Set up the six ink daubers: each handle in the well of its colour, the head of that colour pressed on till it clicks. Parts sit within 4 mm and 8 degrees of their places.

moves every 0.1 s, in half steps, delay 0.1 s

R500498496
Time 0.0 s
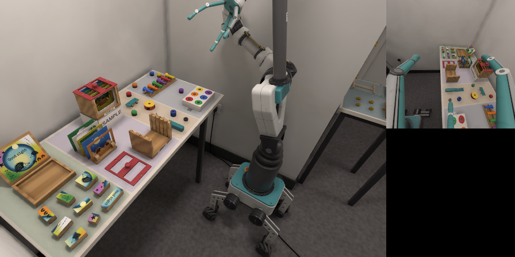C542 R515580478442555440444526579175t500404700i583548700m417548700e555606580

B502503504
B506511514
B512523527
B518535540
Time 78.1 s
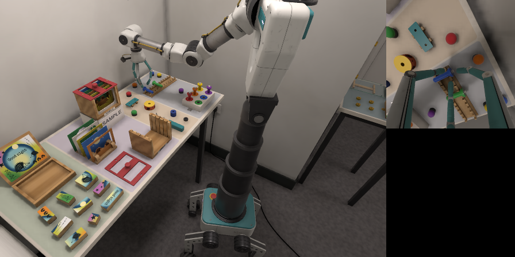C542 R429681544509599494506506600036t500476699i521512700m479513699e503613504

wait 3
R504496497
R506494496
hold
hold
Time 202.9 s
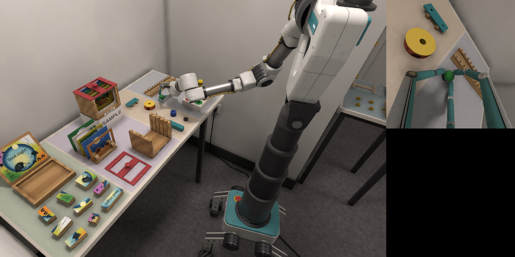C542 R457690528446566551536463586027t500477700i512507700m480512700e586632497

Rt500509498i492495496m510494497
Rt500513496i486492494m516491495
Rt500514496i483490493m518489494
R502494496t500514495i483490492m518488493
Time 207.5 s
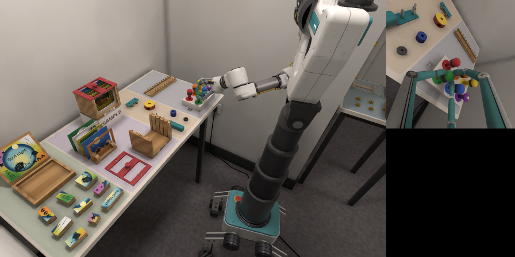C542 R510670509446566553537462585023t500480698i512506699m484513698e634625500

hold
hold
hold
hold
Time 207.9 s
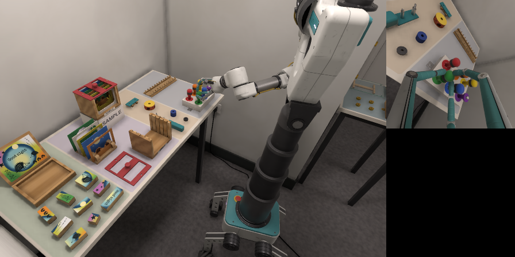C542 R510669510446566553537462585022t500480698i511506699m483512698e634625500

R502498496
R502494496
R504494497m522480490
R504494497t500512497i482493493m515484494
R505496498m516486494
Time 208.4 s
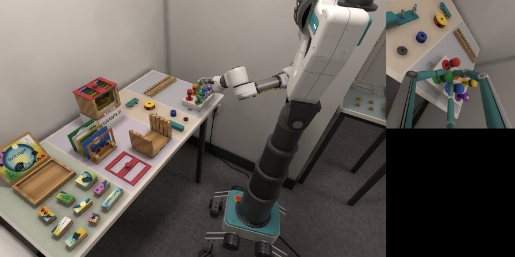C542 R511669509446566553537462585022t500480698i509506698m481510699e634624500

R504496497i485492494m518486493
Rm520487492
hold
hold
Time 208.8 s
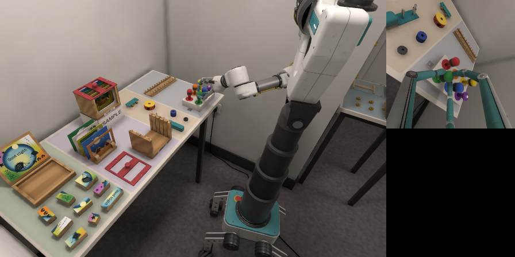C542 R511669509446566553537462585023t500479699i509507698m480509699e634624500

hold
Ri486491494m520488492
R500498500
R500500500
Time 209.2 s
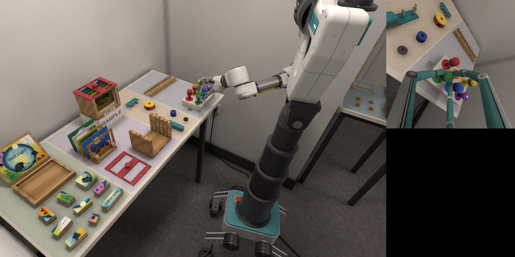C542 R511668509447566553537462585023t500479699i509506699m480510699e634624500

hold
R503502499
R501502498
R501506498
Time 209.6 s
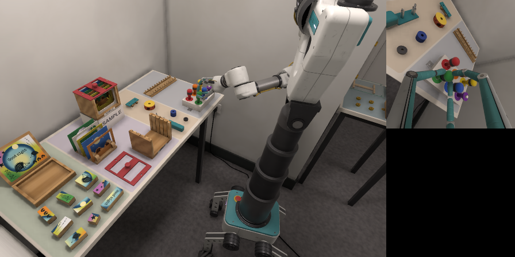C542 R511669510446566553537462585023t500479699i509506699m481510699e635624500

R501508498
R501510498t499515495i482489492m521487491
R501512498t499517494i479488490m523485490
R501498498500500500500t499519494i476487489m524483489
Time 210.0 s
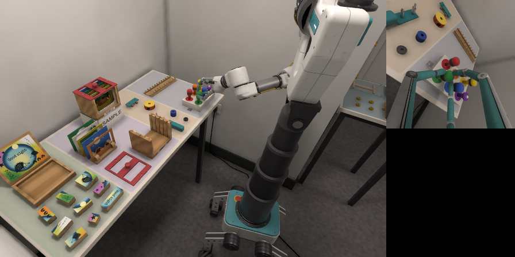C542 R511669510446566553537462585023t500480699i511506699m483511698e635624500

Ri475486488m523481489
Rt499518495
Rt499518495
hold
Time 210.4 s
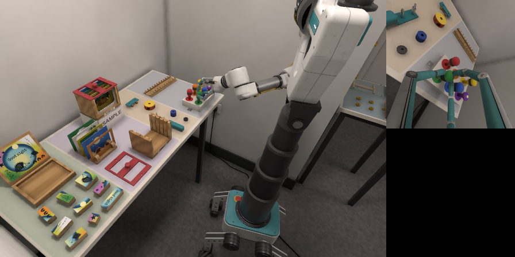C542 R511669510446566553537462585022t500480699i510506698m483511698e635624500

Rt499519494i476488489
Rt499517495i478489491m522483491
R499496497501500498500t499513496i485492494m517487493
R499490497m517486493
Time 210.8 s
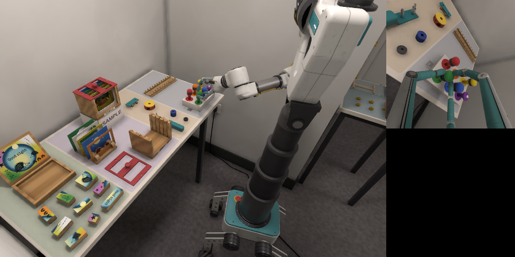C542 R511669510446566553537462585023t500479699i510506698m482511699e635624500

R505486494
R514484485
R525488477
R532492469
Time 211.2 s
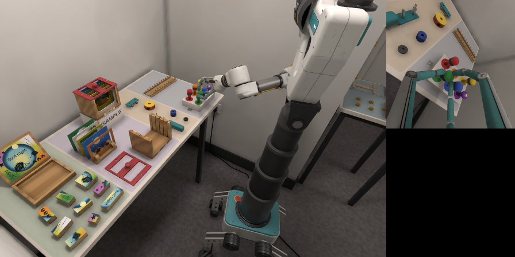C542 R513667508447566553537462585023t500479699i510506698m482510699e636624499

R528496472e524490497
R521498477
R512498486
R505498494
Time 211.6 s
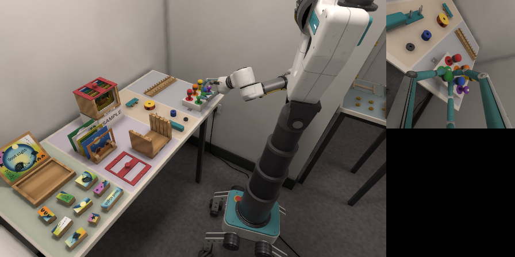C542 R517667505447566553537462585023t500479699i510506698m482510699e639623498

hold
hold
R493498505
R483500511
R475500519
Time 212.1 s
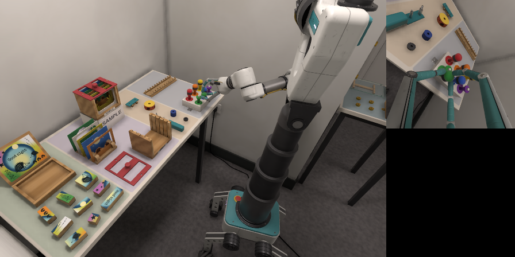C542 R517667505447566553537462585023t500479699i510506698m482510699e639623498

R470500523
R473502522
R477504518
R486506511
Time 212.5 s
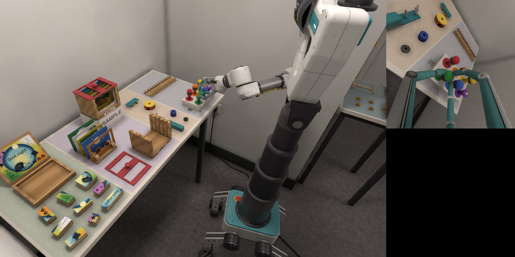C542 R512667509447566553537462585023t500479699i510506698m482510699e635624499

R490504506
hold
R498500499
hold
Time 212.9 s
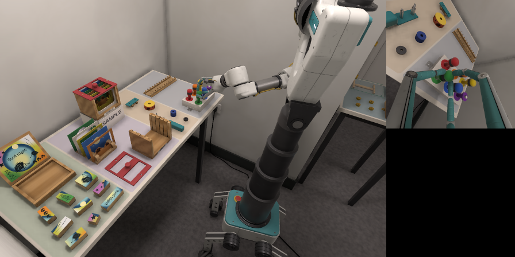C542 R511668510447566553537462585023t500479699i510506698m482510699e634625499

hold
R501500498
hold
R500502500
R500502500t499514496i485493494
R500504500e501494512
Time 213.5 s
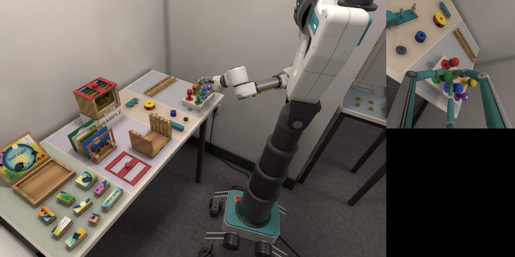C542 R511669510447566553537462585023t500479699i510506698m482510699e634625499

R501504498
R501504498
R499504497
R499506497
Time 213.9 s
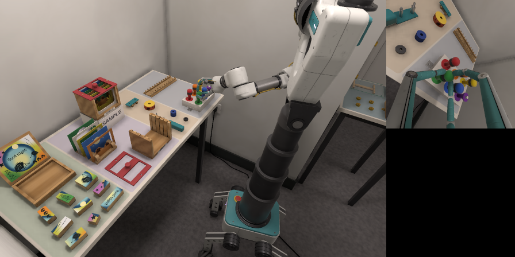C542 R511670510447566553537462585023t500479699i510506698m482511699e634624500

R499506497t499516496i482491493m520484492
R501506498t499517495i479490491m522482490
Rt499519494i476488490m524480489
Rt499519494
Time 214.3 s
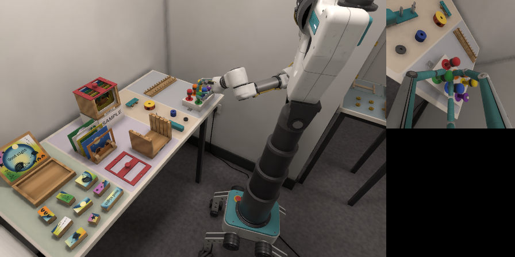C542 R511670510446566553537462585022t500480699i510506699m483511698e634624500

Rt499519494
Rt499519494m523481489
hold
Rt499523492i473485486m528478486
R501508498t499527490i467482483m533475482
R501512498t499528490i466482482m534474482
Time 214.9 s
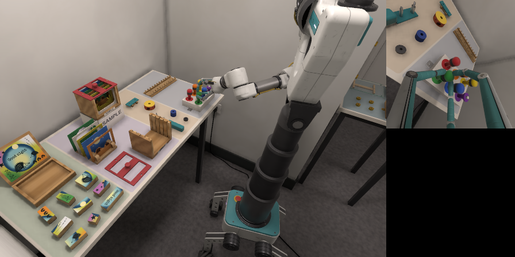C542 R511670510446566553537462585022t500480698i510506698m483511698e634624500

R502516496t499528490
R502518496t499528490m535474481
R502520496t499527490i466481482m534474482
R501524498
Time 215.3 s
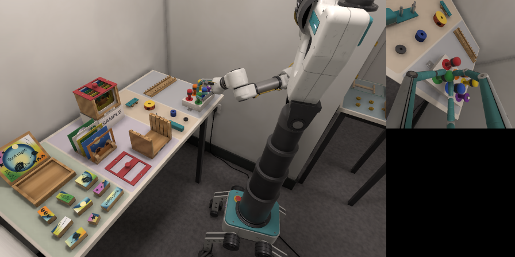C542 R511671510446565553537462585022t500481698i510506698m483511698e635625499

R501526498
R501530498497500496500t500528489i465479481m535478483
hold
hold
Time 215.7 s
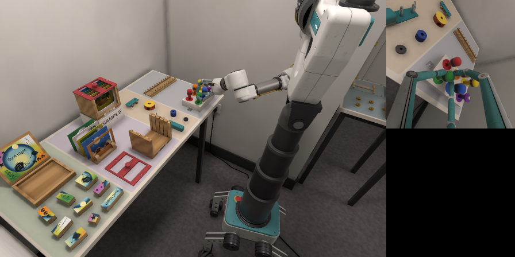C542 R511671510445564554538462584022t500482697i511508698m484513698e635625499

hold
hold
R504514502t500513496i481488492m517487493
R504506502t500499500i500500501m500500501
R504502502m499500500
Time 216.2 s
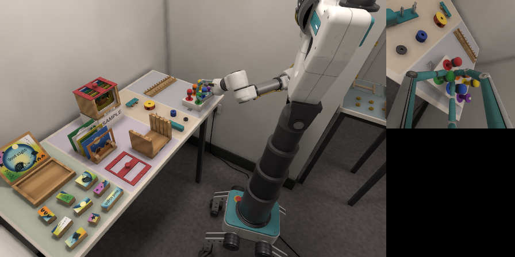C542 R511672510445565553538462585023t500483697i513509698m485515698e635625499

R501500503t500499500i501500500m498501500
R500498500t500499500i500500499
R499494497t500498500i500500499m497501500e498494513
R501476494499494497500t500491501i509505500m494501500e502486521
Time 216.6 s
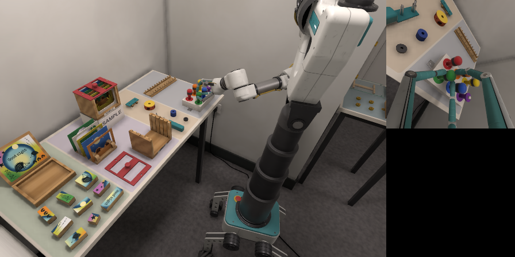C542 R511672510446566553537462585029t500480697i516511699m483516699e635625499

R501458485499486497500t500489502i511505501m493500501e506480532
R495448461500476496500t500492502i509504501m495499501e503480533
R485448436498470495500t500498501i503501500m497499500e492488529
R466450417498462495500m498499500e472496528
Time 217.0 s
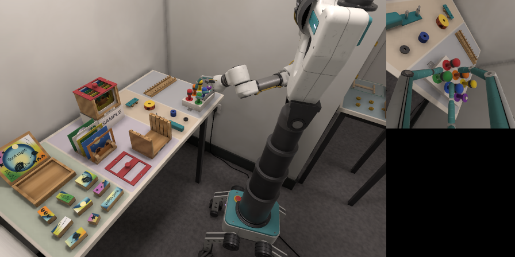C542 R511666507444567548529462588047t500470699i526515700m476516700e635622504

R448450413498460495500e454502528
R437448421497460496500e443504532
R437448430496462495500
R445450440496466495500
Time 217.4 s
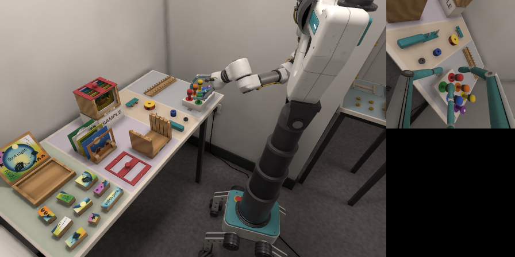C542 R502658493437569534509462592046t500470699i526515699m475515699e626624507

R456456450497472496500
R469466459498480499500
R480474469498486499500
R489482481
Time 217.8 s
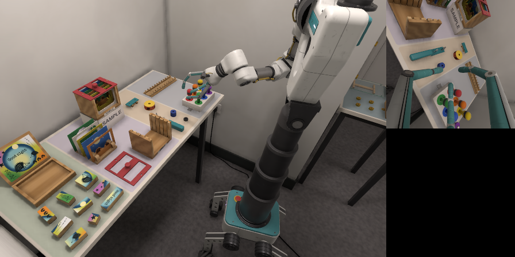C542 R495652484434571524494464593046t500470699i526515699m475515699e618625509

hold
R498496495500498500500
hold
hold
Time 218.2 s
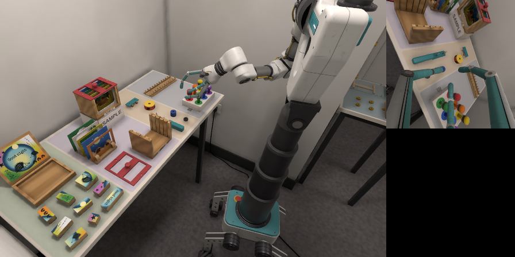C542 R494651482433571521492464593046t500470699i526515699m475515699e617625509

hold
Re510500494
Re519516463
Re528532431
Re531542406
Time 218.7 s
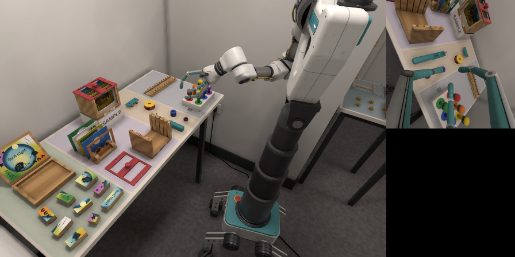C542 R494651483433571521491464593046t500470699i526515699m475515699e619627504

Re531542392
Re527540386
Re520536382
R501498498e515530379
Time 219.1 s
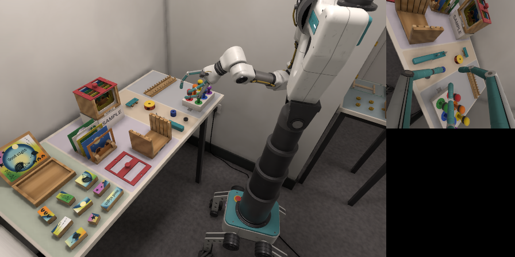C542 R494651482433571521491465593046t500470699i526515699m475515699e623634486

Re509526377
Re504520374
Re499514387
hold
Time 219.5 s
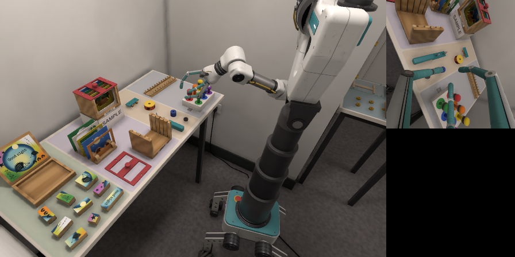C542 R494651482433571521491465593046t500470699i526515699m475515699e623638466

hold
hold
hold
hold
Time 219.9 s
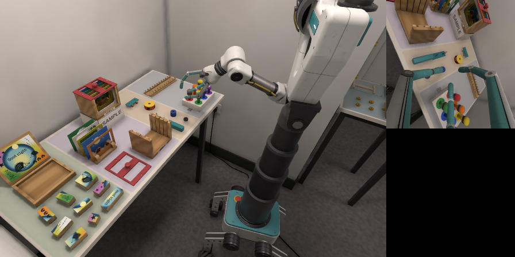C542 R494651483433571521491464593046t500470699i526515699m475515699e623638462

hold
B499498499
B494492494
B486483486
B478472477
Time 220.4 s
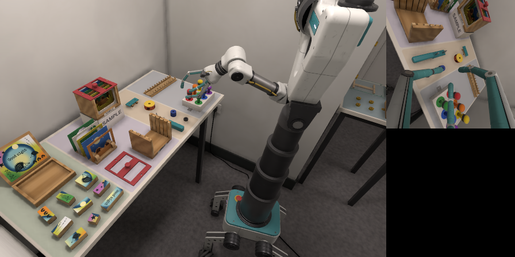C542 R497651486434571523493464593046t500470699i526515699m475515699e628638464

B471462470
B465455465
B460451461
B458450459
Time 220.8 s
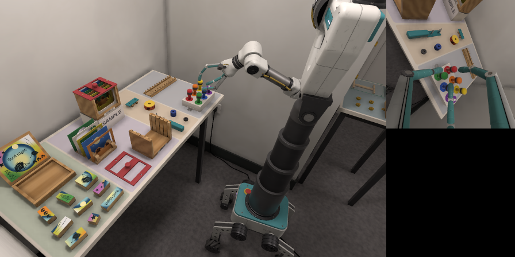C542 R524651509436571529502464593046t500470699i526515699m475515699e651638474

B458450459
B461453461
B465458464
B470465470
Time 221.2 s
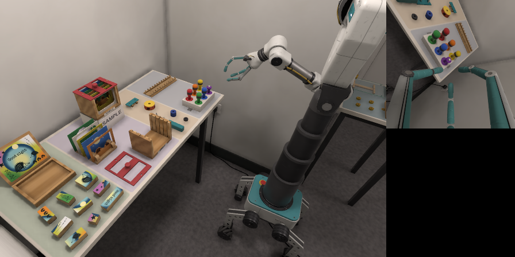C542 R558651532439571536513465593046t500470699i526515699m475515699e679638481

B477472477
B485482485
B494492493
hold
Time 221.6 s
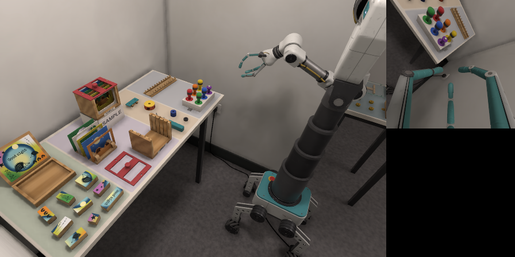C542 R573651539441571539517465592046t500470699i526515699m475515699e690638483

hold
hold
hold
hold
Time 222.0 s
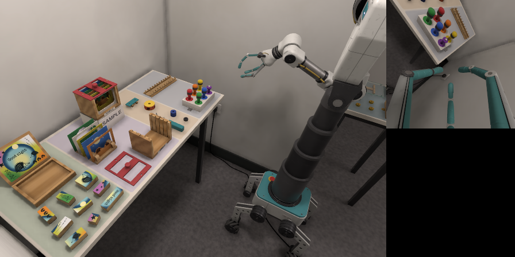C542 R571650538442571539517464592046t500470699i526515699m475515699e690638483

hold
hold
hold
hold
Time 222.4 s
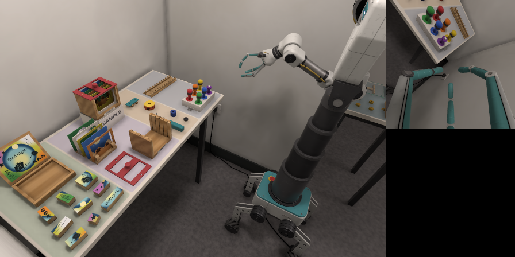C542 R572651539441571539517464592046t500470699i526515699m475515699e691638484

hold
R505520494501500498500
R511544492502500496500
R511578492503500495500
R506602496505502494500e531490482
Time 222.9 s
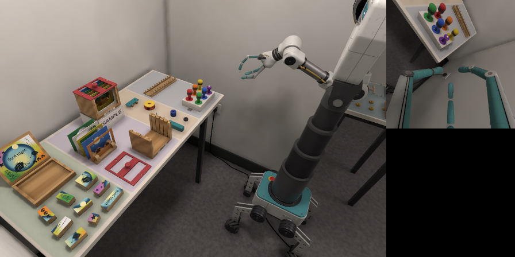C542 R573656538443572539517463592046t500470699i526515699m475515699e693637482

R499622502506502492500e523492485
R493632505508500493500e512496490
R488636510508500493500e500498491
R487638511508500493500e490502493
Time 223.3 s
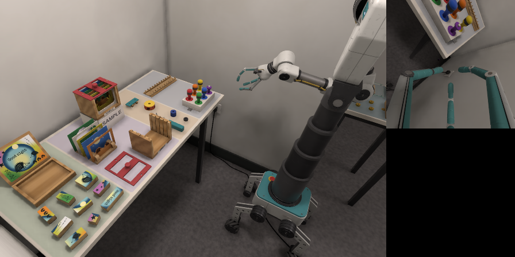C542 R572677540446573542516459590046t500470699i526515699m475515699e696636479

R487638511505500494500e479506496
R489638512503500495500e473508500
R490636515498502495500e466510505
R489634517495502493500e460512513
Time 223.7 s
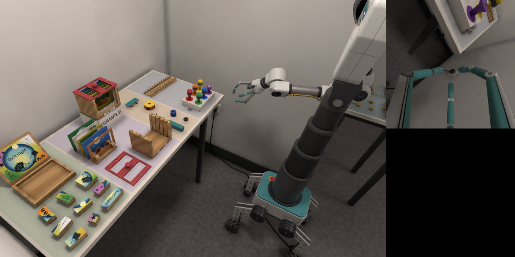C542 R571700542449573544515457589046t500470699i526515699m475515699e692638478

R491636518490502493500e454512524
R492636520486502493500e450512533
R491634522480504494500e445512541
R487630525479504494500e437510549
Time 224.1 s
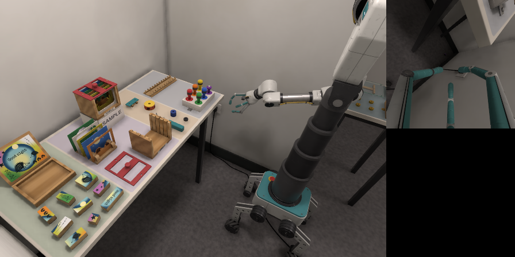C542 R569723545452578540515462591046t500470699i526515699m475515699e683640482

R482620527480504494500e430510554
R476606528483502494500
R476584526487502495500
R475564523
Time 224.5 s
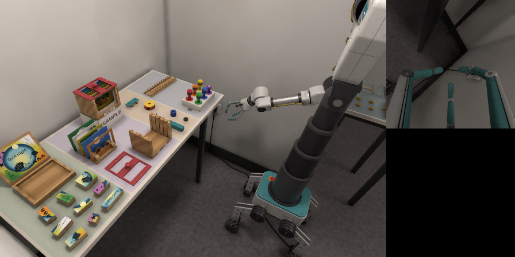C542 R566741549455583533515471595046t500470699i526515699m475515699e671641490

R478542516495502497500
R483528511
R488514505
hold
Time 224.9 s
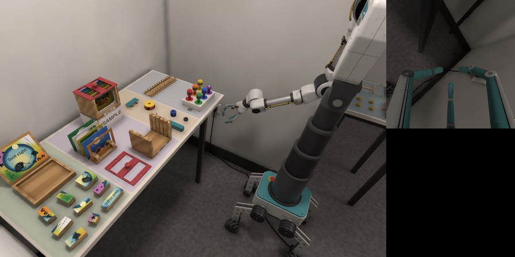C542 R563748552457585531516473595046t500470699i526515699m475515699e664641493

hold
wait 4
R503496499
hold
R503498499
